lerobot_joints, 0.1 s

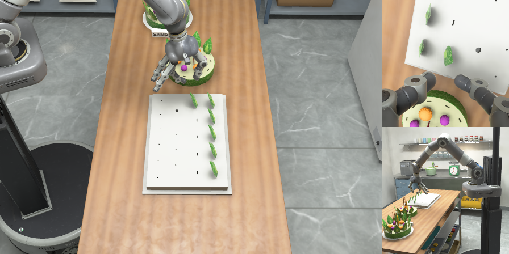R joints -6 39 -37 100 15 43 140, 621 -250 165, 15 -18 -97, -96 19 -18, 25, tips 0 -25 176, 30 125 157, 0 23 178, -30 125 157. Torso joints 868. Base. Camera 183 -1234 1293, 25 55 -80, 92 -40 1
{"j1.pos": -6.4, "j2.pos": 38.6, "j3.pos": -36.5, "j4.pos": 100.4, "j5.pos": 14.8, "j6.pos": 43.5, "j7.pos": 139.7, "grip.pos": 16, "thumb_x.pos": 0.0, "thumb_y.pos": -25.1, "thumb_z.pos": 175.6, "index_x.pos": 30.3, "index_y.pos": 124.7, "index_z.pos": 156.9, "middle_x.pos": 0.0, "middle_y.pos": 23.2, "middle_z.pos": 178.1, "ring_x.pos": -30.3, "ring_y.pos": 124.6, "ring_z.pos": 156.8, "t1.pos": 868.4, "forward.pos": 0.0, "left.pos": 0.0, "turn_left.pos": 0.0}

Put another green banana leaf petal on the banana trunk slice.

{"j1.pos": -9.2, "j2.pos": 41.8, "j3.pos": -40.1, "j4.pos": 100.8, "j5.pos": 15.6, "j6.pos": 42.3, "j7.pos": 151.1, "grip.pos": 17, "thumb_x.pos": 0.0, "thumb_y.pos": -25.1, "thumb_z.pos": 175.5, "index_x.pos": 30.3, "index_y.pos": 124.7, "index_z.pos": 156.8, "middle_x.pos": 0.0, "middle_y.pos": 24.0, "middle_z.pos": 178.0, "ring_x.pos": -30.3, "ring_y.pos": 124.6, "ring_z.pos": 156.8, "t1.pos": 867.5, "forward.pos": 0.0, "left.pos": 0.0, "turn_left.pos": 0.0}
